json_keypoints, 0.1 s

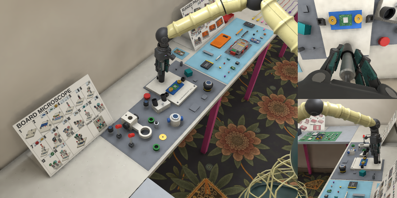R 851 -465 112, 0 0 -100, 74 67 0, 34. Camera 677 793 1204, 13 -67 -73, -98 -20 0
{"arm": {"points": [850.2, -465.2, 231.7, 830.6, -482.8, 111.5, 870.6, -446.9, 111.8]}}

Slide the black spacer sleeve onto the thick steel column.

{"arm": {"points": [849.5, -465.0, 232.0, 826.0, -485.8, 111.8, 873.6, -443.2, 112.2]}}
